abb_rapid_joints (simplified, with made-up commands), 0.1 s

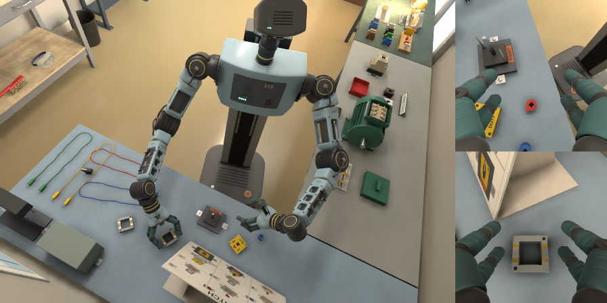R joints 31 23 -13 67 59 -63 40, 643 -224 55, 50 51 -70, 72 -70 0, 72, tips 19 -44 131, 19 44 131, -19 44 131, -19 -44 131. L joints 59 25 -60 61 103 -90 -2, 501 66 114, -35 -62 -70, -87 50 0, 78, tips 19 47 131, 19 -48 131, -19 -48 131, -19 48 131. Torso joints 706. Base. Camera 869 -59 1119, -53 -1 -85, -17 98 10
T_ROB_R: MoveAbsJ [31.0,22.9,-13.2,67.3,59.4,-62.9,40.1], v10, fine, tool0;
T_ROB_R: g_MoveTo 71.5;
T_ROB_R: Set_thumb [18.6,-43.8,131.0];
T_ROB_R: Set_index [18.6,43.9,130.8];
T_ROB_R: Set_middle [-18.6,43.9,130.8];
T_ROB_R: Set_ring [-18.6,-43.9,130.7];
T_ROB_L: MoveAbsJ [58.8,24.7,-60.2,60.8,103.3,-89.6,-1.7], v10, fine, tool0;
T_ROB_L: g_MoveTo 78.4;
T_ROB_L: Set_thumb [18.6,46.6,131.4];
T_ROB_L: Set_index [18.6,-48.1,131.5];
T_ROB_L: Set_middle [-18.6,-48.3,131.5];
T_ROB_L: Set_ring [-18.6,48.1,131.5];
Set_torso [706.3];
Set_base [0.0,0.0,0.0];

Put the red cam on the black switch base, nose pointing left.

T_ROB_R: Set_thumb [18.6,-43.7,130.4];
T_ROB_R: Set_index [18.6,44.2,130.7];
T_ROB_R: Set_middle [-18.6,44.2,130.7];
T_ROB_R: Set_ring [-18.6,-44.2,130.7];
T_ROB_L: MoveAbsJ [56.5,22.1,-61.0,55.0,101.5,-87.4,-6.9], v300, fine, tool0;
T_ROB_L: g_MoveTo 58.9;
T_ROB_L: Set_thumb [18.6,35.7,131.4];
T_ROB_L: Set_index [18.6,-37.1,131.5];
T_ROB_L: Set_middle [-18.6,-37.4,131.5];
T_ROB_L: Set_ring [-18.6,37.1,131.5];
